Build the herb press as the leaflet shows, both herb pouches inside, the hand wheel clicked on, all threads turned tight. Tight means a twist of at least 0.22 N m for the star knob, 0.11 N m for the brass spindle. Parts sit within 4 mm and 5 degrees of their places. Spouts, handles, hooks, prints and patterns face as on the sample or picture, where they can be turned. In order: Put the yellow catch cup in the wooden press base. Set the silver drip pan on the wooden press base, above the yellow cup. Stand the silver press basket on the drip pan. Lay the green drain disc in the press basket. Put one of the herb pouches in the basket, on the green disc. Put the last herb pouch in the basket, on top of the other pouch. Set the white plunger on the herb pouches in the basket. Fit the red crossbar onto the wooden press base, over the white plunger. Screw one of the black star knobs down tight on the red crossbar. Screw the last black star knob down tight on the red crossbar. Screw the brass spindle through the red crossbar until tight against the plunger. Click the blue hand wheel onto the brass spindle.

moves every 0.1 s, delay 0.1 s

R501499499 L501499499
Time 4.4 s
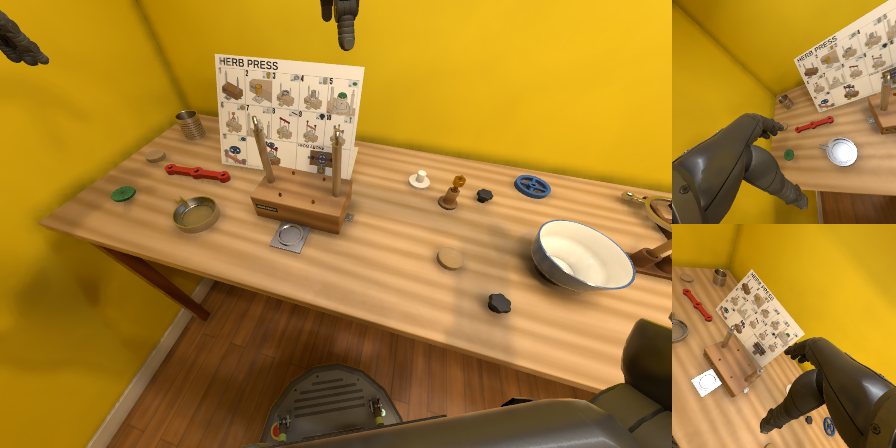C551 R498514330500600500487500599096t515488623i521606624m504606625r487607622l472604602e574493289 L392527330500600500514500401096t515512623i521394624m504394625r487393622l472396602e369528251 E492548

E490498
E465494
R502499499 L502498499 E431489
E402484
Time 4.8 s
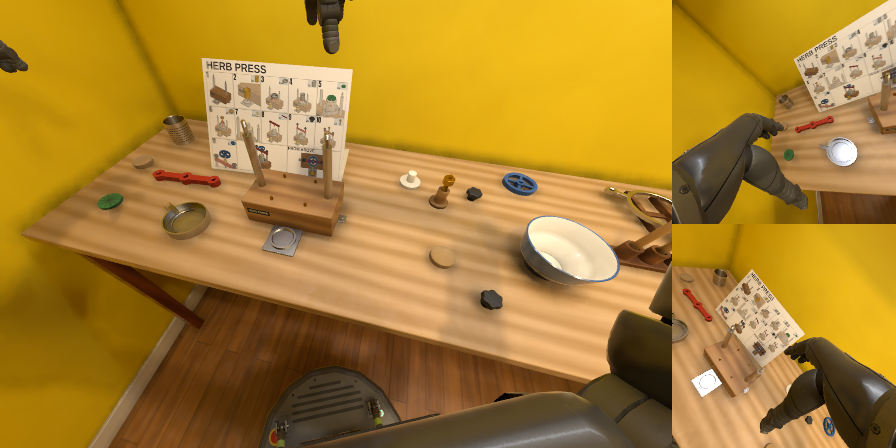C551 R490514329500600500480500598096t515488623i521606624m504606625r487607622l472604602e570493294 L385528322500600500520500402096t515512623i521394624m504394625r487393622l472396602e368528242 E488547

E389482
E398484
E427488
hold
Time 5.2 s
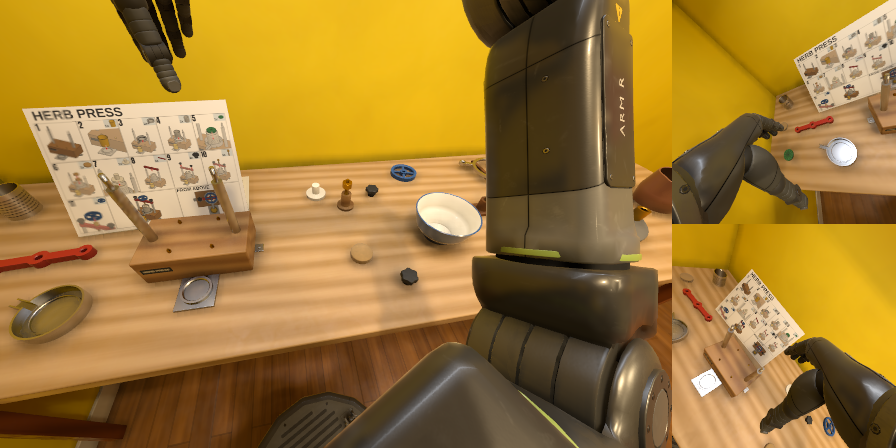C546 R448516316500600500441500580096t515488623i521606624m504606625r487607622l472604602e534495318 L355530265500600500560500420096t515512623i521394624m504394625r487393622l472396602e373530185 E463543

hold
hold
hold
hold
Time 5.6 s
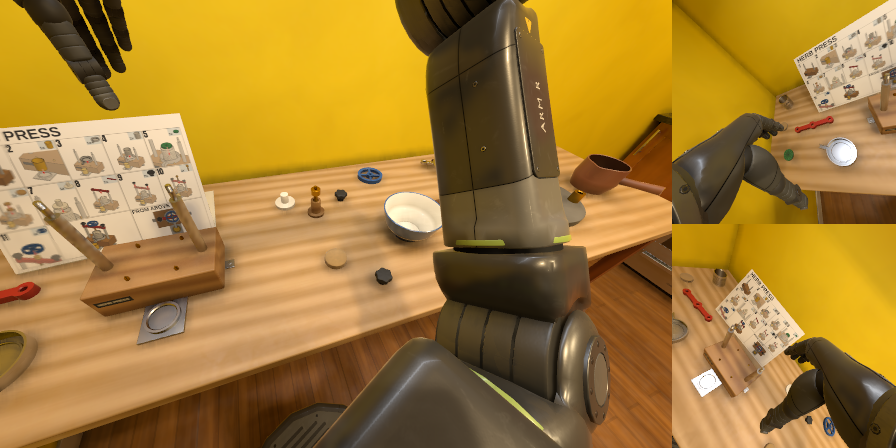C545 R439517311500600500433500574096t515488623i521606624m504606625r487607622l472604602e525495321 L352530252500600500567500426096t515512623i521394624m504394625r487393622l472396602e378531173 E458542

hold
R503499501
R511500506500502500500
R522502512500505500500
R535507520500509501500
R544512526500512500500
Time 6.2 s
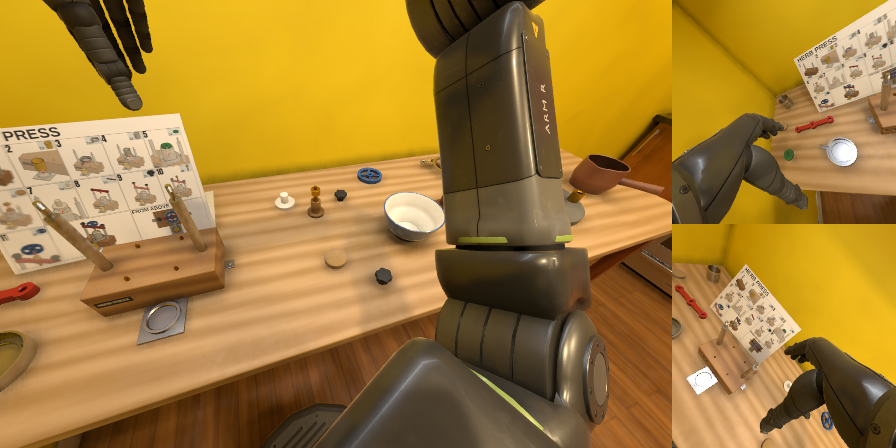C545 R445518314500600500437500577096t515488623i521606624m504606625r487607622l472604602e529496322 L352530252500600500567500426096t515512623i521394624m504394625r487393622l472396602e378531174 E458542

R549515529500516500500e540511510
R549516529500518500500e540511507
R548516528500519500500e537513506
R548517529500519499500e536516507
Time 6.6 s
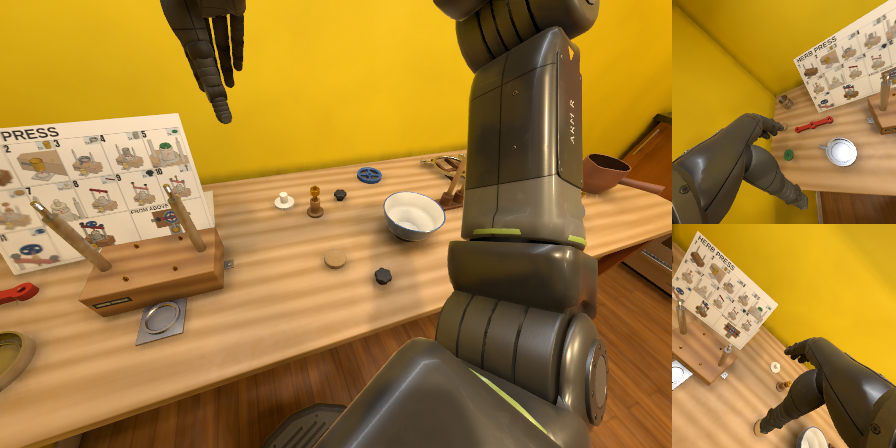C545 R464524326499600500456500590096t515488623i521606624m504606625r487607622l472604602e544501326 L352530252500600500567500426096t515512623i521394624m504394625r487393622l472396602e377531173 E458542

R547518529500519499500e534518506
R548519530500519499500e535520505
R548519530500517500500e535524504
R547518528501513500500e535526502
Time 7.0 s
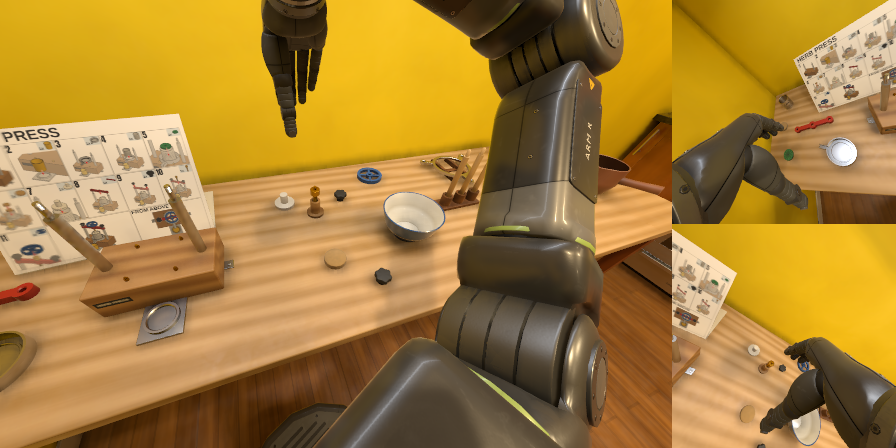C545 R483533338500600500482500598096t515488623i521606624m504606625r487607622l472604602e559509329 L352530252500600500567500426096t515512623i521394624m504394625r487393622l472396602e377531173 E458542

R546520527501509499500e536530501
R543520526500505499500e535532499
R533517520
R522514513
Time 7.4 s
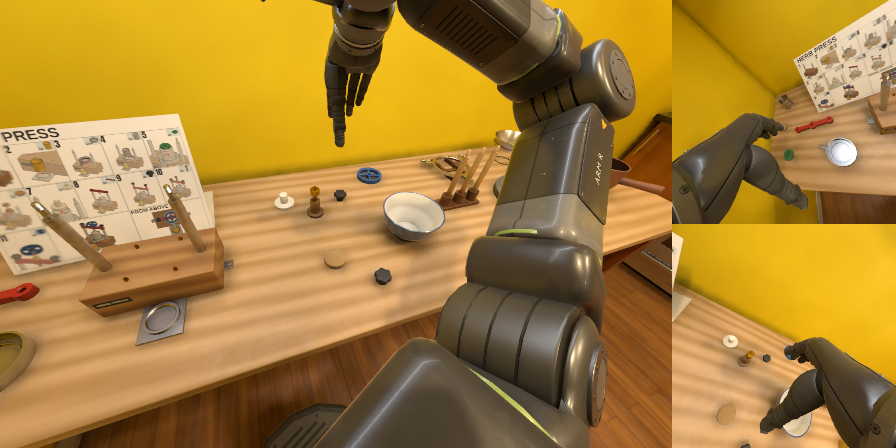C545 R501541349500600500493500600096t515488623i521606624m504606625r487607622l472604602e574521329 L352530252500600500567500426096t515512623i521394624m504394625r487393622l472396602e377531173 E458542

R510508506
hold
hold
hold
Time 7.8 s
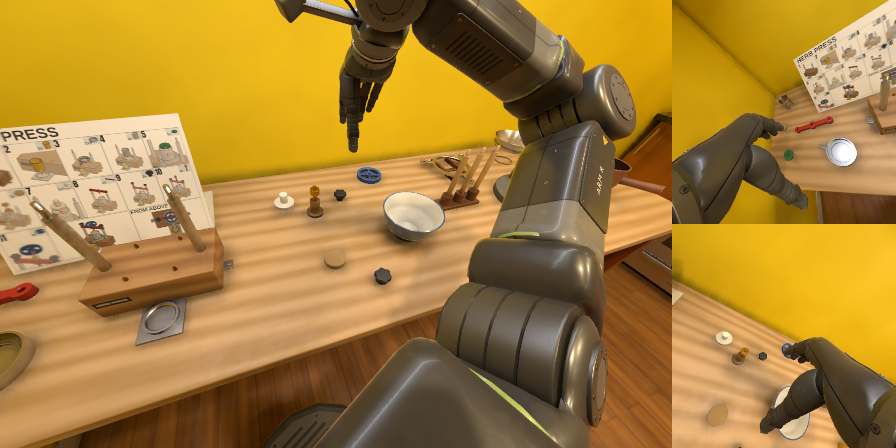C545 R505544352500600500493500600096t515488623i521606624m504606625r487607622l472604602e579527329 L352530252500600500567500426096t515512623i521394624m504394625r487393622l472396602e377531173 E458542

hold
hold
R501498499
hold
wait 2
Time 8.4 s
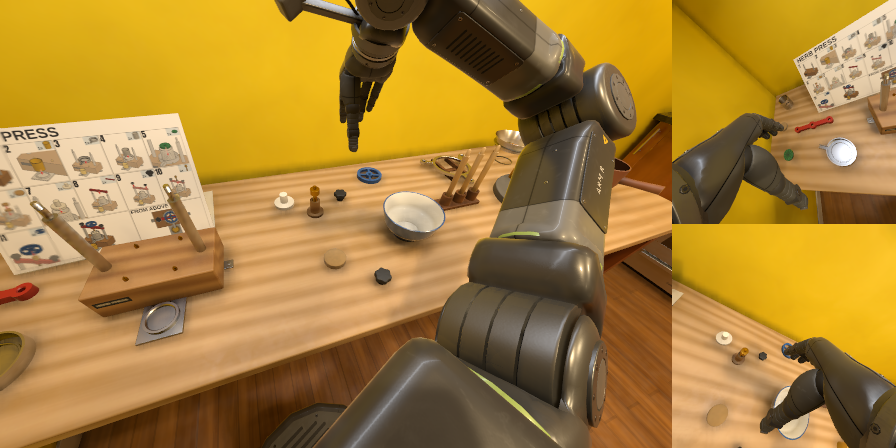C545 R505543351500600500493500600096t515488623i521606624m504606625r487607622l472604602e579526329 L352530252500600500567500426096t515512623i521394624m504394625r487393622l472396602e377531173 E458542

hold
Lt500503499i500496498m500498499
Lt500511495i500486493m500491496r500495498l500498499
Lt500518489i500481488m500485491r500489494l499493495
Lt504520485i500480486m500485489r500481487l498485488
Lt500514488i500487488m500485488l498484485
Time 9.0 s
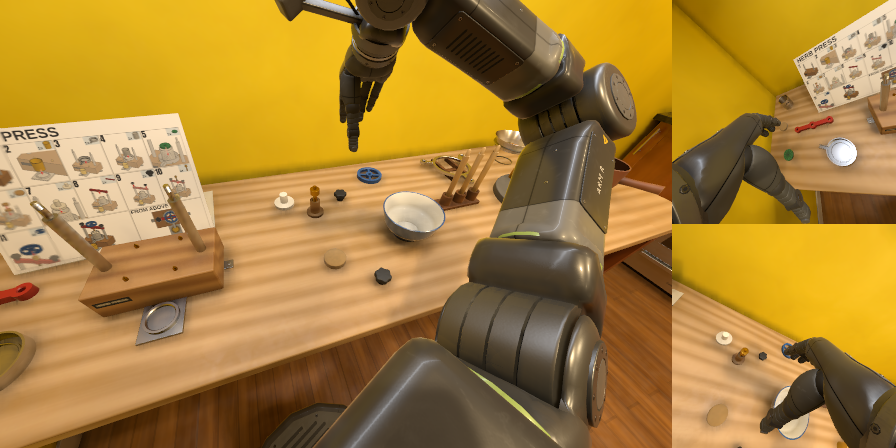C545 R505543351500600500493500600096t515488623i521606624m504606625r487607622l472604602e579526329 L352530252500600500567500426096t515526616i521380617m504382619r487385618l472392600e377531173 E458542

Lm500490491r500492493
Lr500493494
hold
Ll499497496
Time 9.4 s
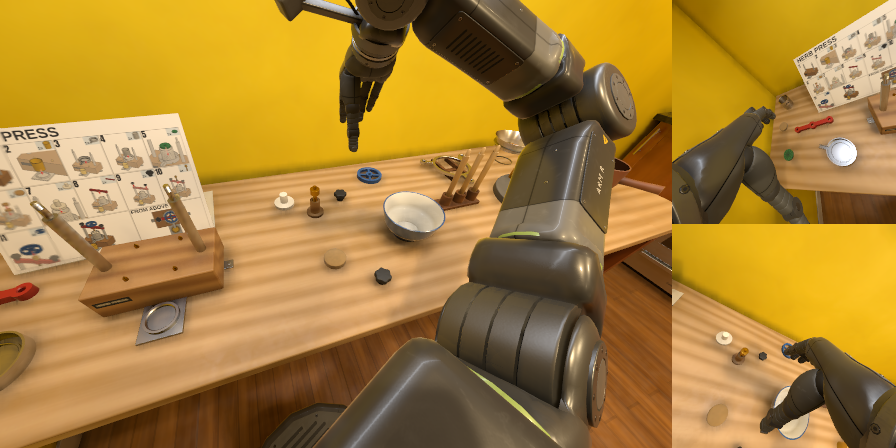C545 R505543351500600500493500600096t515488623i521606624m504606625r487607622l472604602e579526329 L352530252500600500567500426096t515536606i521371608m504370608r487371606l470380589e377531173 E458542

Rr500499500
Ri501500500m501500500r500480501l501492504
Ri502500500m502500500r501448487l503463506 Ll499497496
Ri502500500r502438457l507439486
Rr502459447l506447460
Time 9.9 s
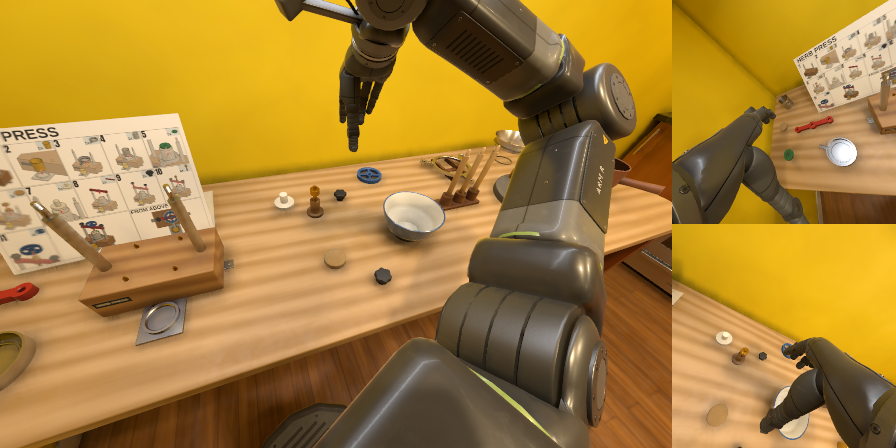C545 R505543351500600500493500600096t515488623i522605624m505606625r488581621l473591608e579526329 L352530252500600500567500426096t515537606i521371608m504370608r487369605l470379588e377531173 E458542

Rl504474456 Ll499497496
Rr501499488l500496474
Rr500500498l500500492
R501499501t500502501i500494501m500497500r500500497l501501495 L501500499l499497496
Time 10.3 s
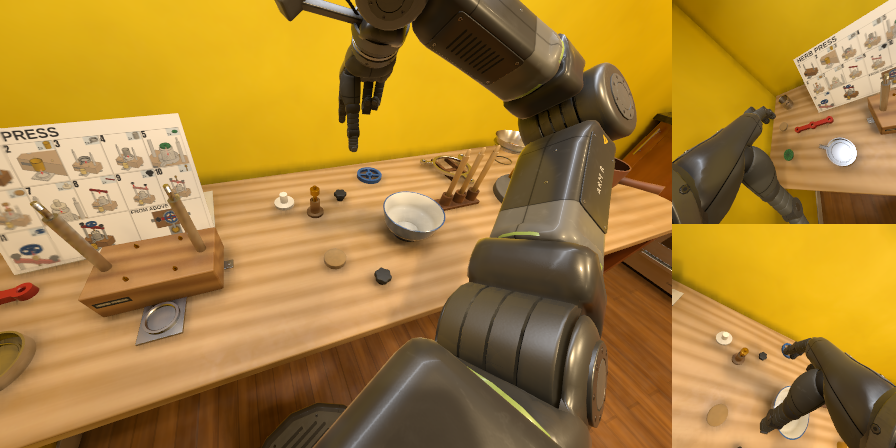C545 R505543351500600500493500600096t515488623i523606624m506606625r490540570l478538565e579526329 L352530252500600500567500426096t515537606i521371608m504370608r487369605l470378588e377531173 E458542

R506496507t500508501i500492501m500492500r500500496 L505503498500503500500
R513495515t500510501i501493501m500495500 L510507496500507500500
R524498526i501496500m500495500l500500499 L516515494500512500500l499497496
R533502534t500504501i500498500 L519523493500516500500
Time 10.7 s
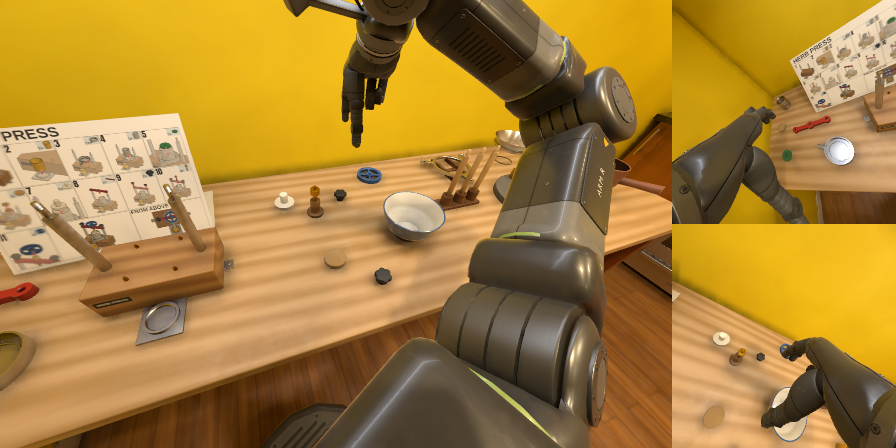C545 R507542354500600500493500600089t515495624i523598625m506600625r490540566l479539560e580528329 L354532251500600500563500423096t515537606i521371607m504370608r487369605l470378587e377532172 E458542

R540505537t500516502i499491501m500491500r500501498l500500498 L519526494500519500500
R542506537t500499500i499500500m500497500r500501500l500500499 L518524494500520500500
R544507536t500496499i500502500r500500501l500500501 L516522494500520500500
R545507533l500500501 L515521495500520499500
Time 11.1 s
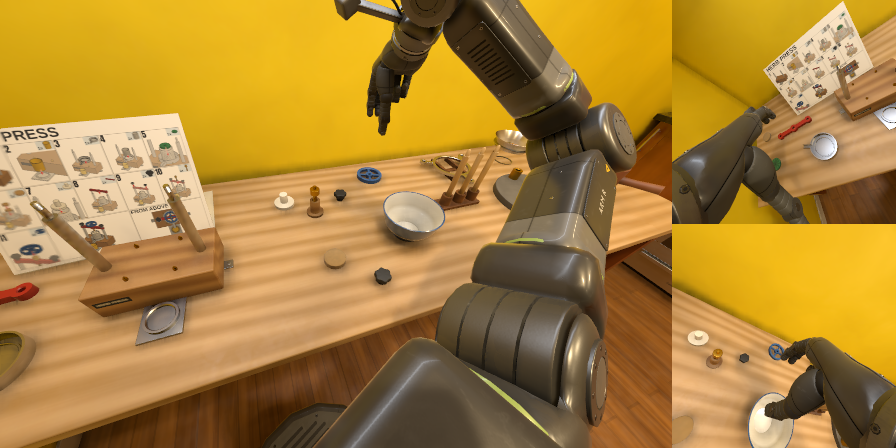C545 R522544369500600499493501600072t515506626i523592626m506594625r490541565l479539559e588538326 L361542248500600500542500409096t515537606i521371607m504370608r487369605l470377586e378539164 E458542

R547507530 L514521495500520499500
R548508528 L513520495500519499500
R549508526 L512519495500519500500
R551508523501501500500 L512519495501520500500
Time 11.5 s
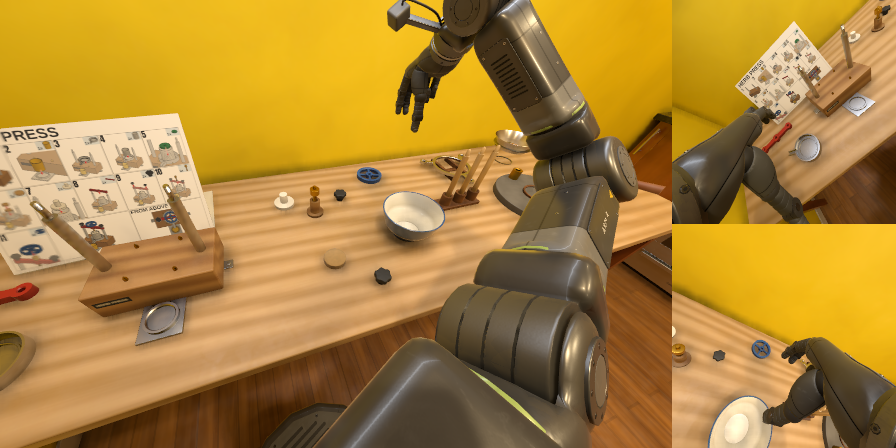C545 R541547382500600499493501600083t515498624i523596626m506595625r490540566l478539560e594547322 L367550246500600500515500401096t515537606i521371607m504370608r487369605l469377586e379544158 E458542

R551508520501505500500 L512518495500520500500
R553508517501509500500 L512518496500519499500
R553509513500513499500 L511518496500519499500e501503494
R553510510500516499500 L511518496500519500500e502502495
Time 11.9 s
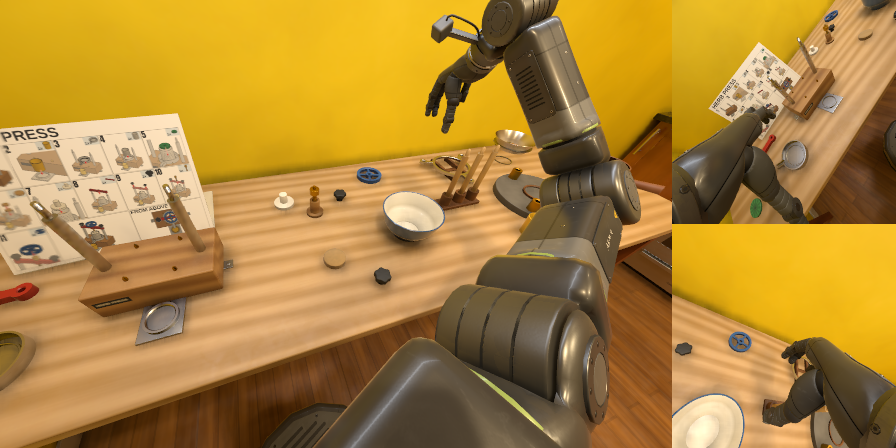C545 R563551391499600500499500600083t515498624i523596626m506595625r490540566l478539560e598553318 L373558245500600500486500401096t515537606i521371607m504370608r487369605l469377586e380547155 E458542

R552510506500518499500 L511517496500520500500l500498498
R552509503501519500500e504514493 L511518495500520500500
R549509500501520500500 L510518495500519499500
R547510497500520500500 L510518496500519499500
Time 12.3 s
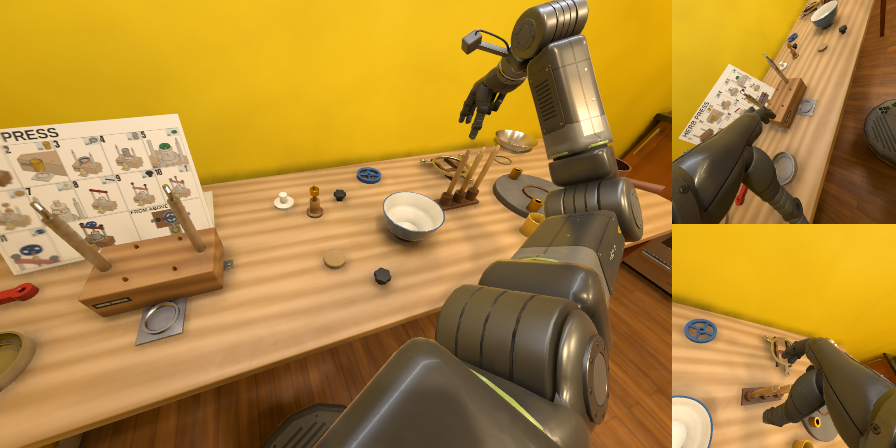C545 R585556394500600500523500597083t515498624i523596626m506595625r490540566l478539560e600558315 L377566243500600500459500409096t515537606i521371607m504370608r487369605l469375584e380549154 E458542

R545510494500520499500 L510518496500520500500
R543511492500520499500 L510518496500520500500
R542511490500520499500 L511519496500520500500
R541512488500520499500 L511519496500519500500
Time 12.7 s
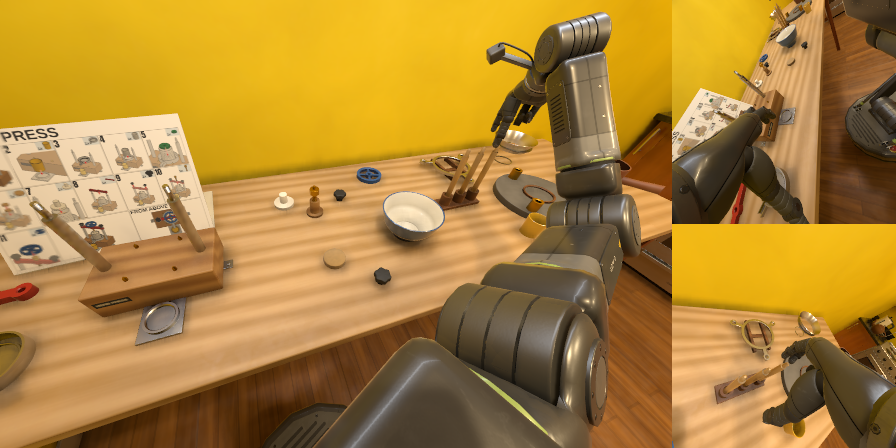C545 R605560392499600500550500587083t515498624i523596626m506595625r490540566l478539560e602563312 L382573241500600500435500424096t515537606i521371607m504370608r487369605l469375583e380551155 E458542

R539512486500519499500e503512492 L510519496500519500500
R538514484500520500500e503512492 L510519496500519500500
R537516482500520500500e504513489 L511520496500519499500
R537519480500520499500e505513488 L511521496499520500500
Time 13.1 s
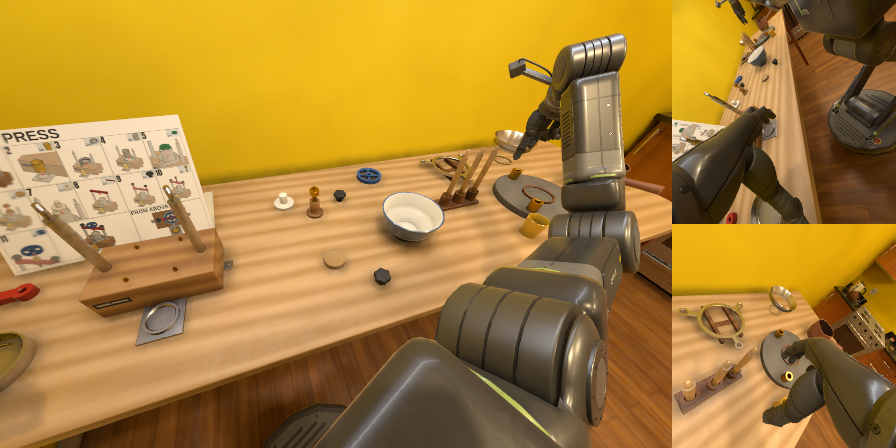C545 R622567387499600501572500569083t515498624i523596626m506595625r490540566l478539560e604568309 L387581240500600501417500445096t515537606i521371607m504370608r487369605l469375583e379553157 E458542

R537521477500520499500e505515486 L511522496499520500500
R535525476500519499500e505516485 L512523495500519500500
R532531475499518500500e504519482 L512525495500519499500
R530537475500518500500e503521481 L513527495500520500500
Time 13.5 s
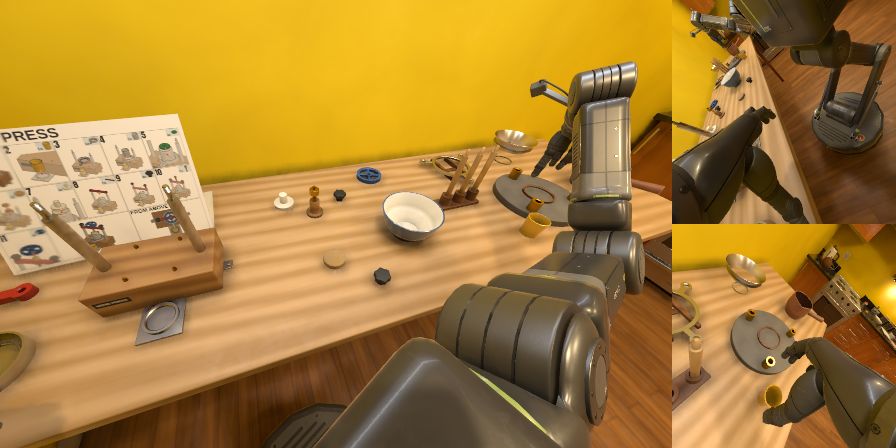C545 R637576378500600501589500546083t515498624i523596626m506595625r490540566l478539560e606573303 L392590238500600500405500470096t515537606i521371607m504370608r487369605l469375583e377555160 E458542

R522541481500516499500e501522482 L512529495500519500500
R514544486500513499500 L512532496500518500500
R506537492500508500500 L507530497500512500500
R501527497500505500500 L503524499500507500500
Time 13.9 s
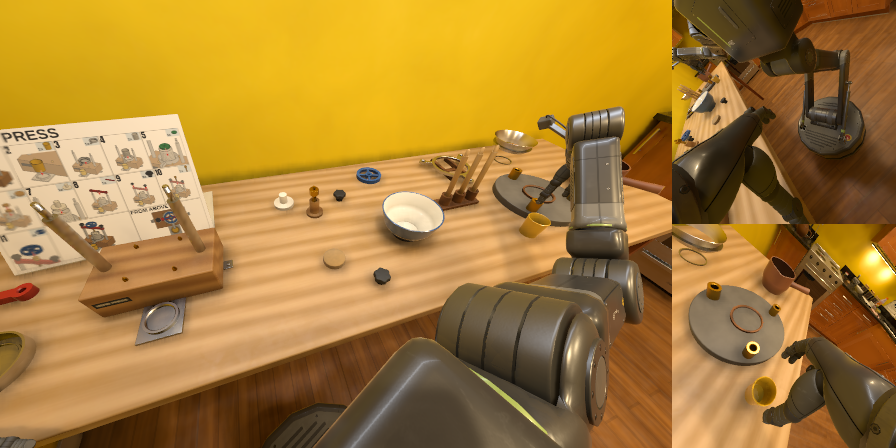C545 R648593369500600500597500525083t515498624i523596626m506595625r490540566l478539560e606582296 L398602236500600500400500497096t515537606i521371607m504370608r487369605l469375583e376559164 E458542

R499513500 L500513499
R498504500 L499504500500501499500
hold
hold
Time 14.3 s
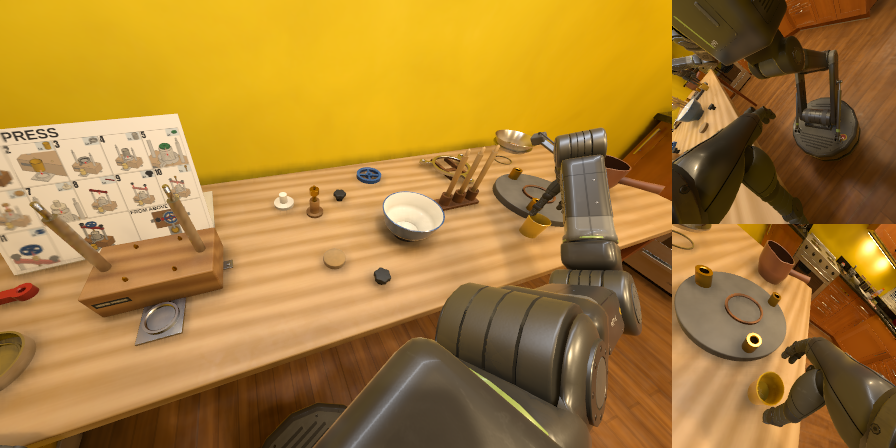C545 R648600368500600501598500520083t515498624i523596626m506595625r490540566l478539560e606585293 L399609236500600500400500504096t515537606i521371607m504370608r487369605l469375583e376561165 E458542

hold
hold
R498498500 L497500500
R497498500
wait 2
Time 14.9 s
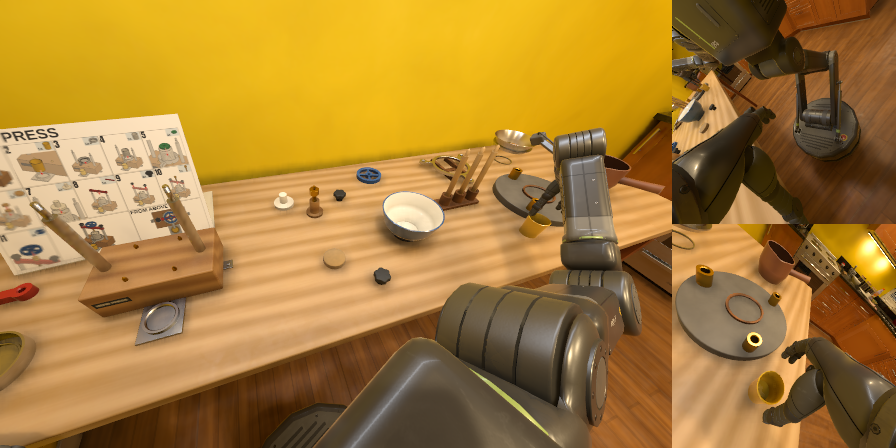C545 R648600368500600501598500520083t515498624i523596626m506595625r490540566l478539560e606585293 L399609236500600500400500504096t515537606i521371607m504370608r487369605l469375583e376561165 E458542

hold
R497504499t500505500i500497500m501495500
R495510498499499500500
R496514498t500505500i500497500m500495500
R498513499t500505500i500497500m500495500
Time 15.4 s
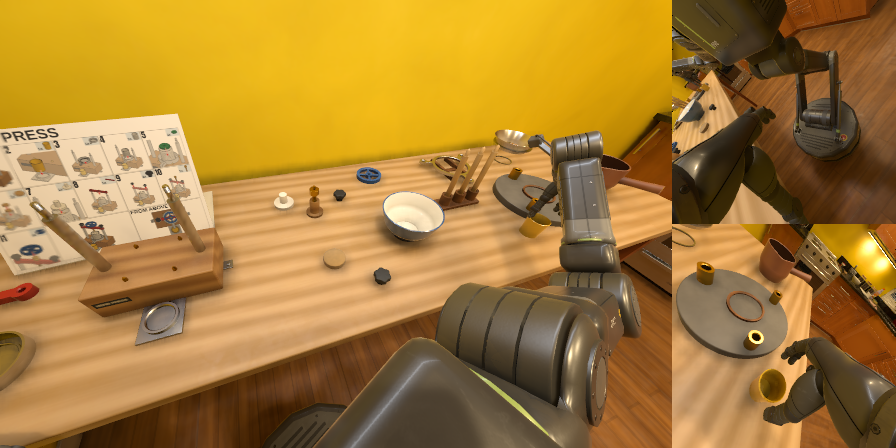C545 R647603368500600500598500521076t515501624i523593626m507592625r490540566l478539560e606586292 L399609236500600500400500504096t515537606i521371607m504370608r487369605l469375583e376561165 E458542

R498511500t500505500i500497500m500495500
R498510500t500505500i500497500m500495500
R499508500t500504500i500497500m500495500
R499506500t500504500i500497500m500495500
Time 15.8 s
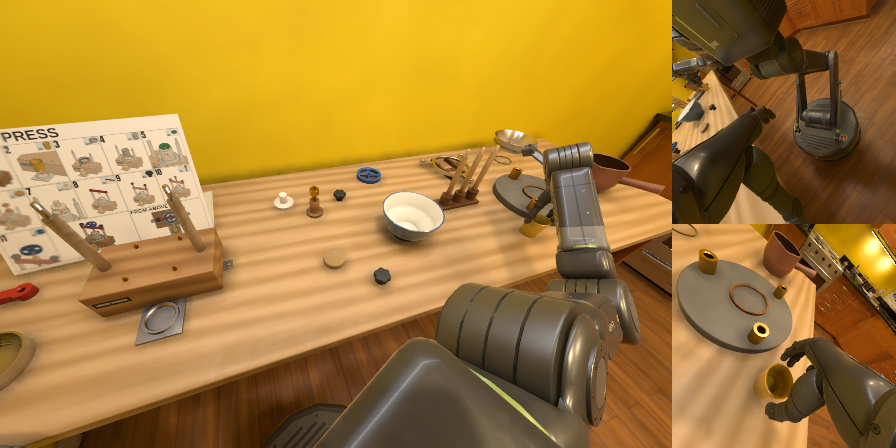C545 R647608368500600500598500521066t515507624i523590626m506586625r490540566l478539560e606588291 L399609236500600500400500504096t515537606i521371607m504370608r487369605l469375583e376561165 E458542

R499503500t500504500i500497500m500495500
Rt500504500i500497500m500495500
Rt500504500i500497500m500495500
Rt500504500i500496500m500495500
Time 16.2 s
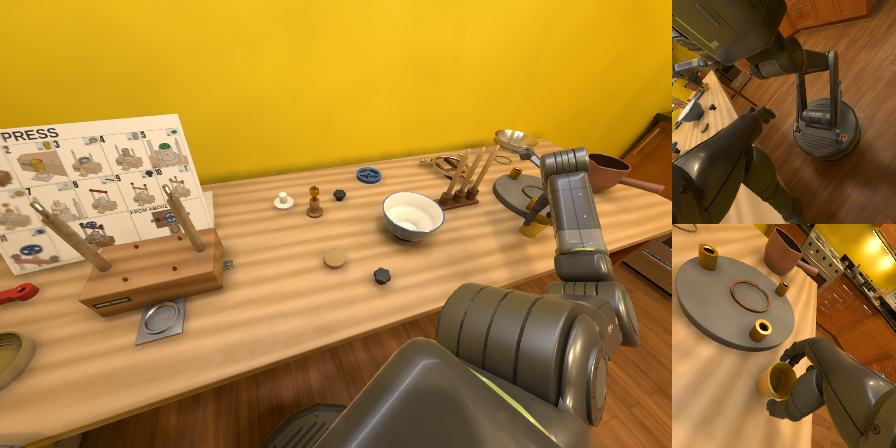C545 R647610368500600500598500521057t515512624i523586626m506580625r490540566l478539560e606589290 L399609236500600500400500504096t515537606i521371607m504370608r487369605l469375583e376561165 E458542

Rt500504500m500499500
Rt500499500i500496500
Ri500496500
Ri500496500
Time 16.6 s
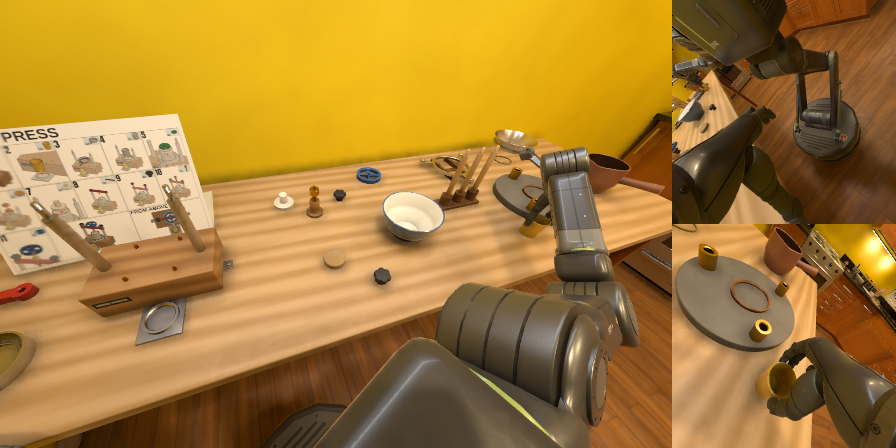C545 R647610368500600500598500521052t515513625i523582626m506578626r490540566l478539560e606589290 L399609236500600500400500504096t515537606i521371607m504370608r487369605l469375583e376561165 E458542

Ri500495500
Ri500495500
Ri500494500
R498498500t500506499i500498499m500498499r500500499
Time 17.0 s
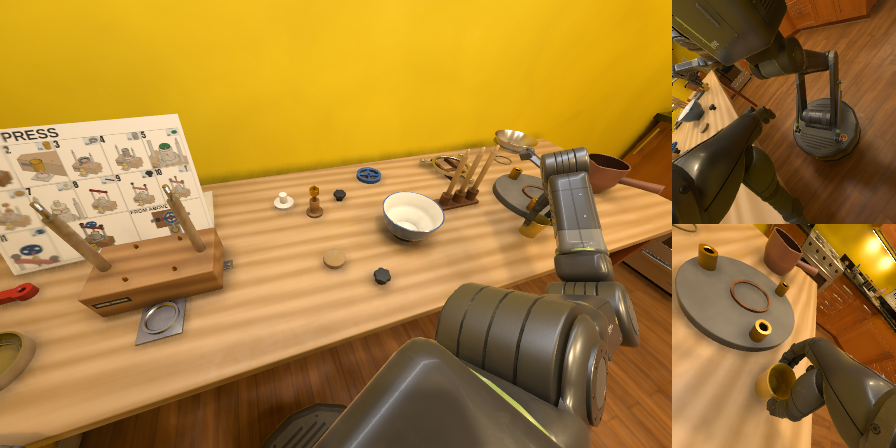C545 R647610368500600500598500521051t515511624i523577626m506578625r490540566l478539560e606589290 L399609236500600500400500504096t515537606i521371607m504370608r487369605l469375583e376561165 E458542

R498494500t500514499i500496499m500494499r500500497l501500498
R498489501t501521497i499493498m500491498
R498480501i499491498r500500497l501500497
R498474500t502520497i499489498m500490497r500500497e500493508
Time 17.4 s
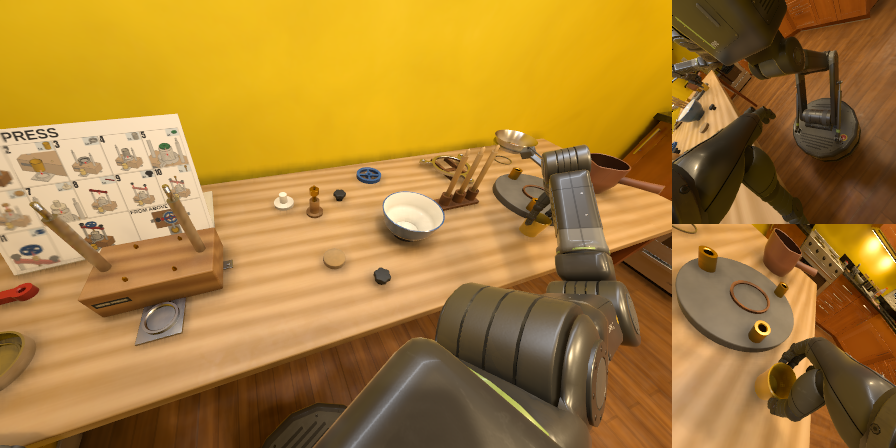C545 R647609368500600500598500521048t515514624i524577625m506577625r490540564l479539558e606588291 L399609236500600500400500504096t515537606i521371607m504370608r487369605l469375583e376561165 E458542

R499474500r500500497l501500497
R499479500m500490498r500500497
R499487500r500500497l500500498
Rl500500498
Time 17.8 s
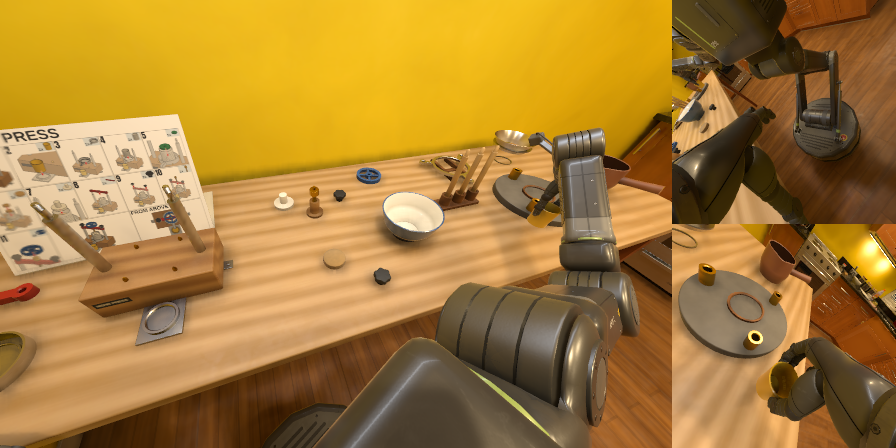C545 R647599368500600500598500521046t515515624i524576625m506575625r490540561l479539555e606585293 L399609236500600500400500503096t515537606i521371607m504370608r487369605l469375583e376561165 E458542

Rr500501497l500500498
hold
R498497500l500501498
R494491498500497500500
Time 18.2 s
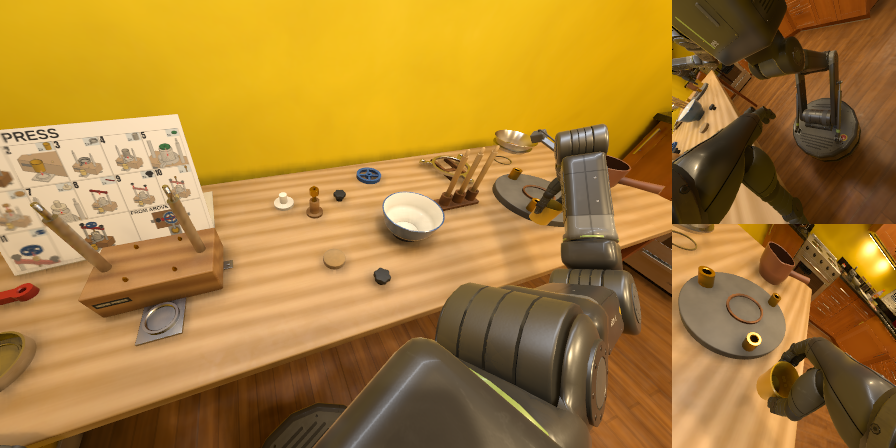C545 R647599368500600500598500521046t516515624i524576625m506575625r490541557l479539552e606585294 L399609236500600500400500504096t515537606i521371607m504370608r487369605l469375583e376561165 E458542

R489486496500493500500r499501499l500501499
R480486492500488500500 L498500500
R474489489500484500500
R472492488500481500500r500502499l500501500
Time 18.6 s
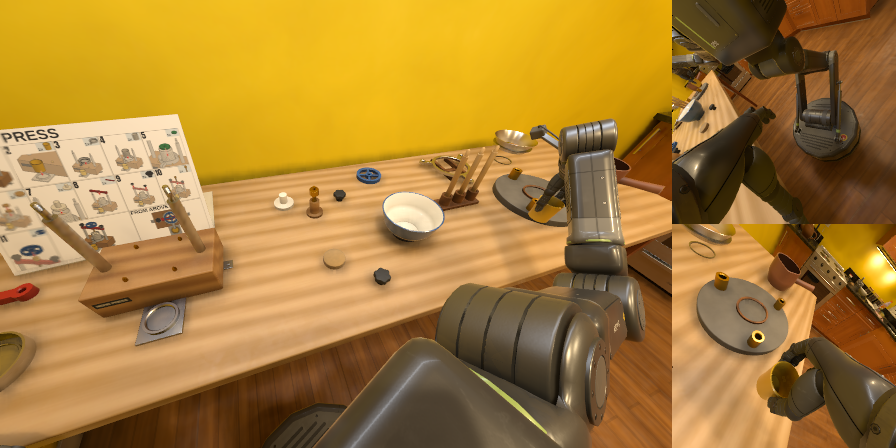C545 R641594366500600500594500533046t516515624i524575625m506575625r490541556l478541551e607585292 L398609236500600500400500503096t515537606i521371607m504370608r487369605l469375583e376561165 E458542

R473494488500480500500
R474495489500480500500
R475496490500480500500e497512489
R477496492500480500500e497511490
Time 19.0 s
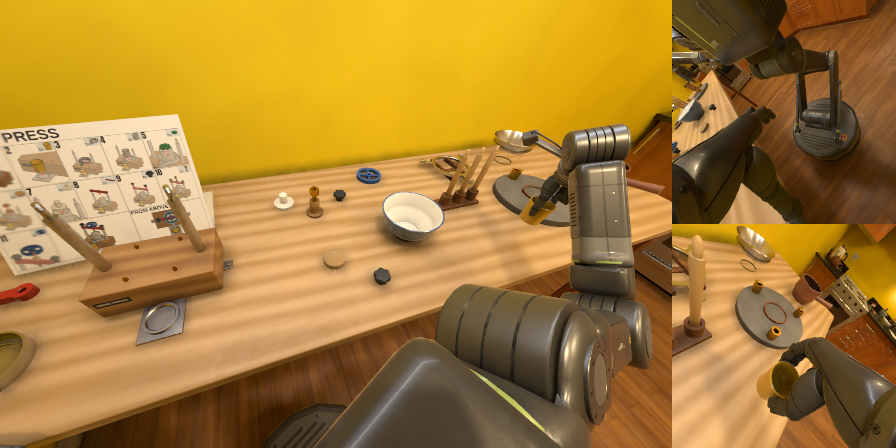C545 R631592361501600500581500558046t516515624i524575625m506575625r490543556l478542551e607590284 L398609236500600500400500504096t515537606i521371607m504370608r487369605l469375583e376561165 E458542

R478497492500480500500e502504485
R478497492500480500500e506497481 Le500496500
R479497491499480501500
R480497492500480501500
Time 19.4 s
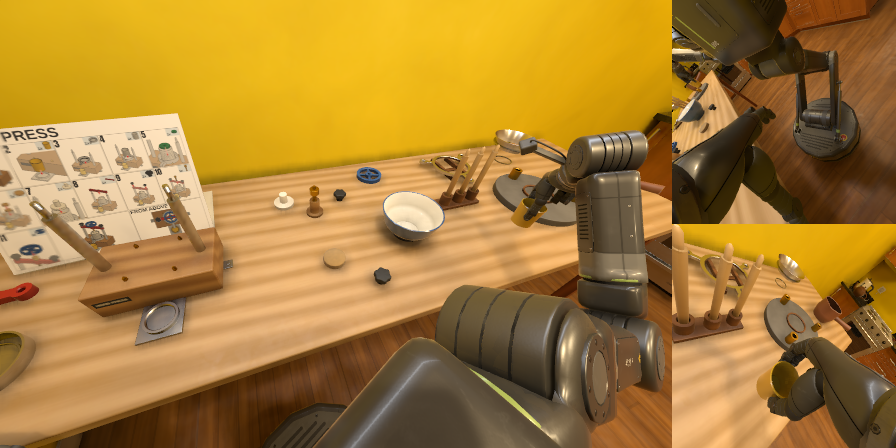C545 R622591357501600500562499579046t516515624i524575625m506575625r490543556l478542551e608592278 L399609236500600500400500504096t515537606i521371607m504370608r487369605l469375583e376560165 E458542

R480497492500480500500
R480498493500480500500
R481497493500480500500
R481498492500480500500e497506496
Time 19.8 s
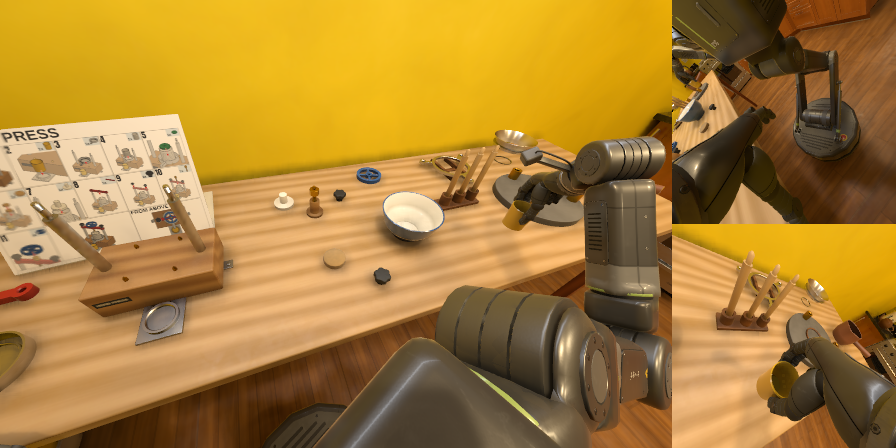C545 R615591354501600500537500593046t516515624i524575625m506575625r490543556l478542551e608593274 L398609236500600500400500503096t515537606i521371607m504370608r487369605l469375583e376560165 E458542

R482498492500480500500
R482498493500481501500
R482498493499480500500
R482498493499480500500
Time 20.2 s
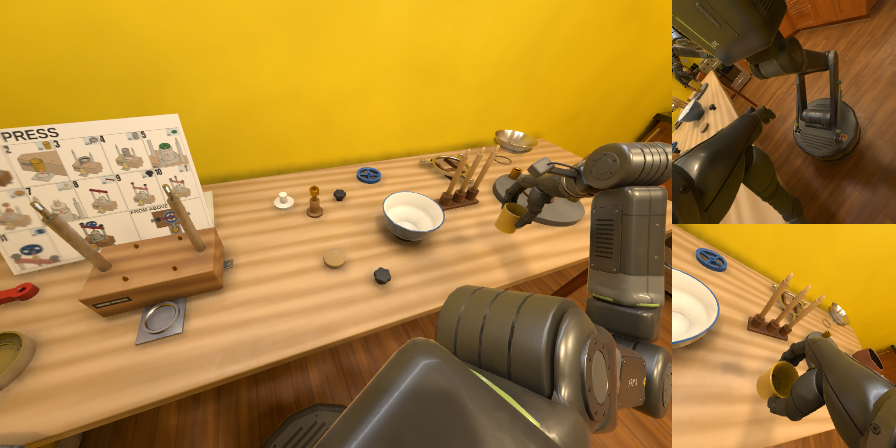C545 R608590351500600500509500600046t516515624i524575625m506575625r490543556l478542551e607595272 L399609236500600500400500504096t515537606i521371607m504370608r487369605l469375583e376560165 E458542

R482498493500480500500e498503500
R482499493500480500500e499501498
R482499493500481500500e504494492
R483499493500481501500e505492493
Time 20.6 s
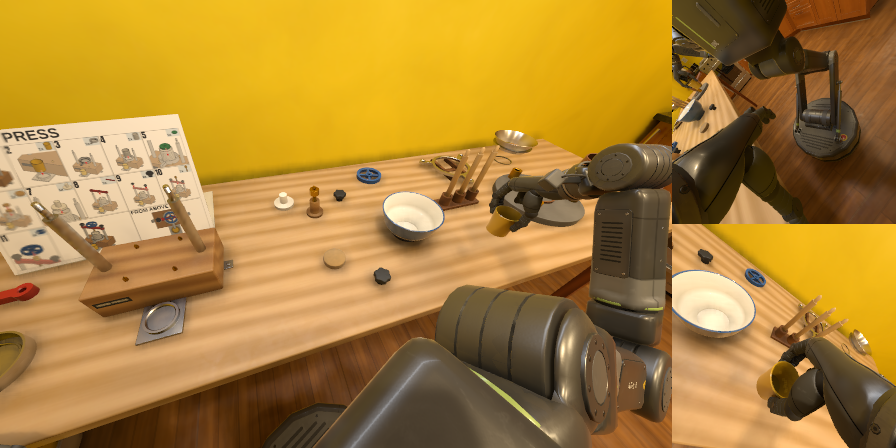C545 R600590348501600500480500598046t516515624i524575625m506575625r490543556l478542551e606596271 L398609236500600500400500503096t515537606i521371607m504370608r487369605l469375583e376560165 E458542

R483498493500480501500
R482498494500480500500
R482499494500480500500e503495498
R482499493499480500500e506490495
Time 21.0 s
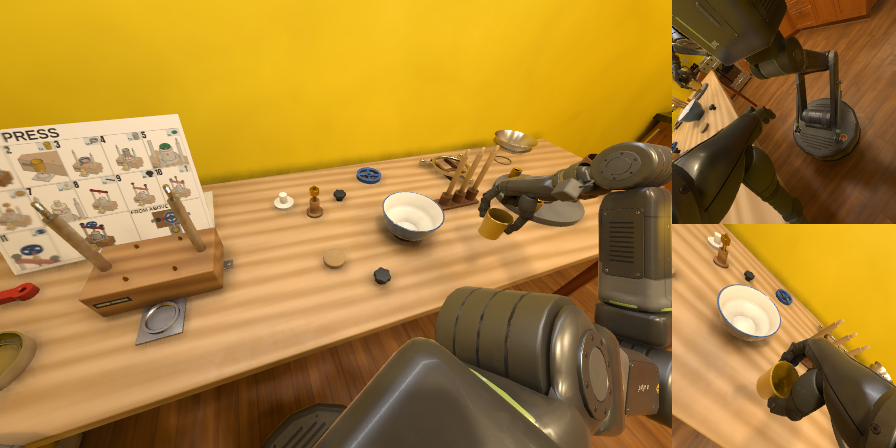C545 R594590345501600501454500589046t516515624i524575625m506575625r490543556l478542551e608594269 L398609236500600500400500504096t515537606i521371607m504370608r487369605l469375583e376560165 E458542

R482499493499480500500e505492497
R482498493500480500500e504492500
R482499493500480500500e506489497
R482499493500480500500e506489498
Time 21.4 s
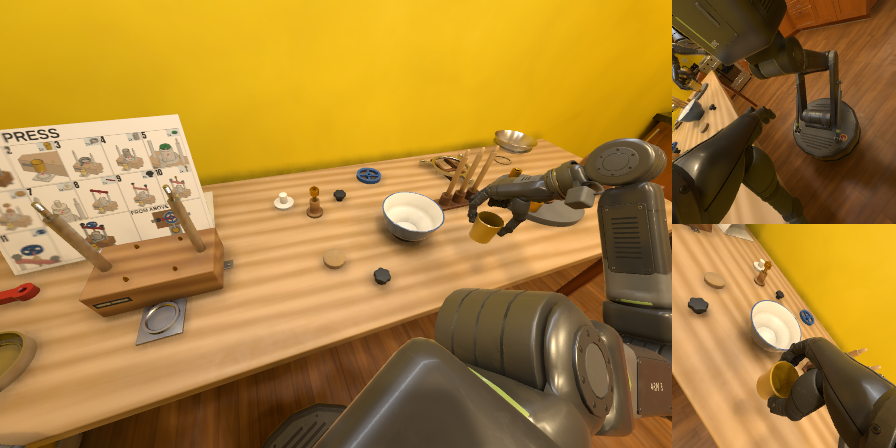C545 R587590342501600501430500572046t516515624i524575625m506575625r490543556l478542551e610590268 L398609236500600500400500504096t515537606i521371607m504370608r487369605l469375583e376560165 E458542

R482499493500481501500e503493503
R481498493500481501500e505488501
R481499493500480500500e505487503
R481499492500480500500e504490504
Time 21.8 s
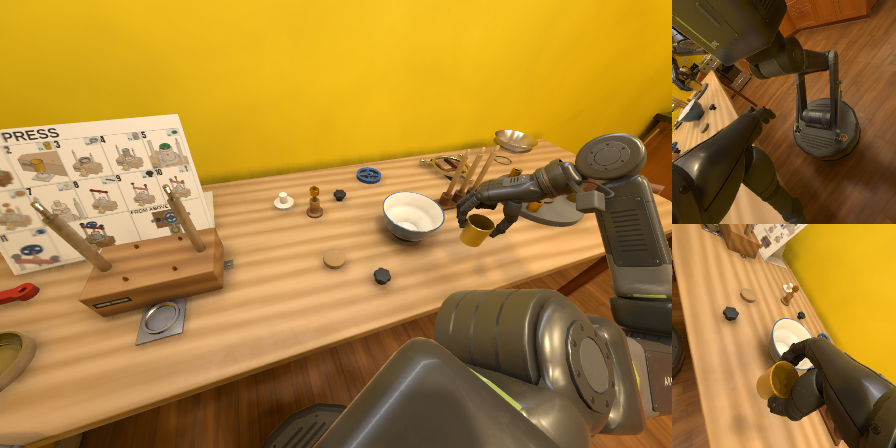C545 R579590339500600501413500550046t516515624i524575625m506575625r490543556l478542551e612586268 L398609236500600500400500504096t515537606i521371607m504370608r487369605l469375583e376560165 E458542

R481499492500480500500e504489505
R480500493499481500500e505486505
R480500492499481500500
R479499492500480500500e503489509
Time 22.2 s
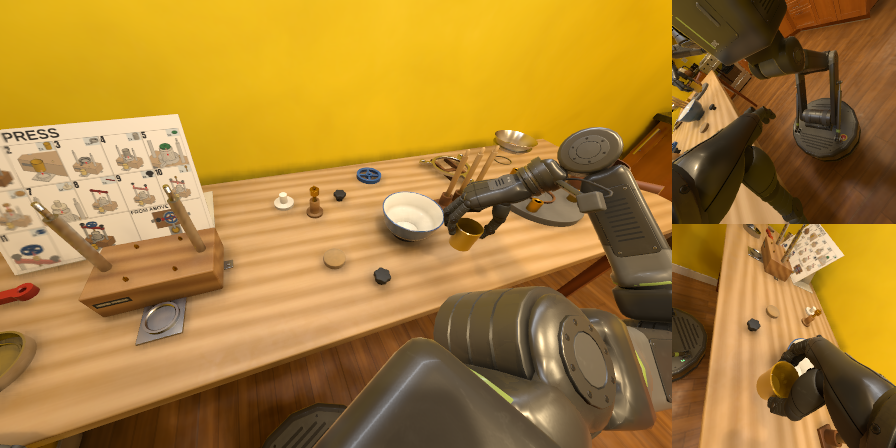C545 R572590336500600501403500523046t516515624i524575625m506575625r490543556l478542551e614581270 L398609236500600500400500504096t515537606i521371607m504370608r487369605l469375583e376560165 E458542

R478499491500480500500e504485508
R477500491500480500500e503486510
R477500491500480500500e501492513
R475500490500480500500e499494517
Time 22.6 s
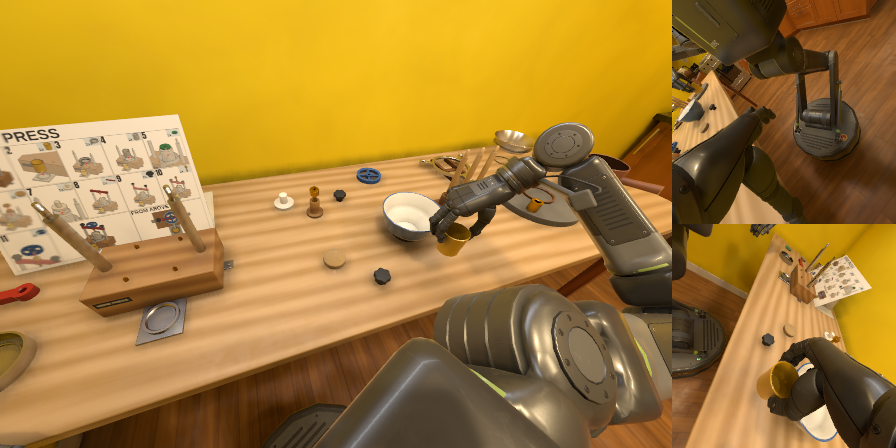C545 R563590332500600501400500495046t516515624i524575625m506575625r490543556l478542551e615576274 L398609236500600500400500504096t515537606i521371607m504370608r487369605l469375583e376560165 E458542

R473500490500481500500e498496518
R472501489500481500500e497496519
R472502489499482500500
R476504490499486500500
